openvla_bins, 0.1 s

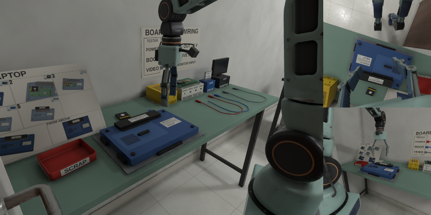R 27 -39 714, -2 91 41, -29 39 -87, 102. Base. Camera 440, 3 -91 -42

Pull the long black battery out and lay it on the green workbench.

114 128 139 130 103 116 130 128 128 128
